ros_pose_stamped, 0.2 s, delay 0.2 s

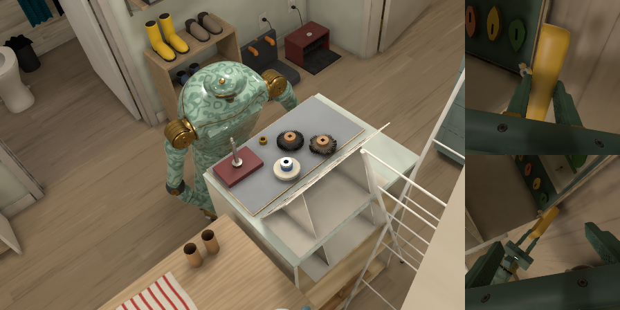R 362 -32 248, 30 77 -57, -21 -53 -82, 110. L 345 256 146, 39 4 -92, -92 -10 -39, 29. Base. Camera 1426 -504 2113, -61 24 -76, 52 84 -15
right_pose: {position: {x: 0.3624, y: -0.0322, z: 0.2478}, orientation: {x: -0.871, y: 0.163, z: -0.085, w: 0.455}}
right_gripper: {position: 0.1100}
left_pose: {position: {x: 0.3450, y: 0.2557, z: 0.1462}, orientation: {x: -0.730, y: 0.655, z: -0.132, w: 0.147}}
left_gripper: {position: 0.0289}
base: {forward: 0.0000, left: 0.0000, turn_left: 0.000}

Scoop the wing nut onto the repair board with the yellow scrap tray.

right_pose: {position: {x: 0.3624, y: -0.0322, z: 0.2479}, orientation: {x: -0.871, y: 0.163, z: -0.085, w: 0.455}}
left_pose: {position: {x: 0.3456, y: 0.2550, z: 0.1443}, orientation: {x: -0.728, y: 0.652, z: -0.142, w: 0.157}}
left_gripper: {position: 0.0193}
base: {forward: 0.0000, left: -0.0001, turn_left: 0.000}
